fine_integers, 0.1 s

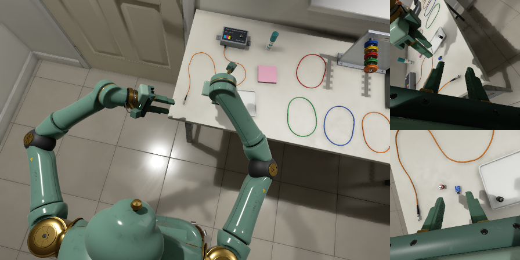R 706 -163 72, 36 5 -93, -4 -100 -7, 40. L 617 4 93, 14 -85 -51, -46 40 -80, 40. Camera 302 -137 917, 28 4 -96, 16 -99 1
70602,-16259,7228,-30312,839,-5663,4000,61674,361,9298,7303,-25262,14976,4008

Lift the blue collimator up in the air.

70716,-16305,6694,-30859,991,-3498,3200,63112,-616,9614,9175,-23958,14506,3308
